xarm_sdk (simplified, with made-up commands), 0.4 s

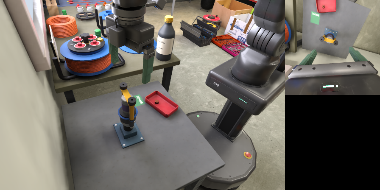R 602 -130 1006, 0 0 -100, -13 99 0, 110. Base. Camera 818 179 1265, -47 -55 -69, -78 62 4
arm.set_servo_cartesian([602.4, -130.4, 1006.2, 179.8, 0.1, -172.6])
arm.set_gripper_position(850)
base.move(0.0, 0.0, 0.0)

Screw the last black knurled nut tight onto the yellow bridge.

finish()
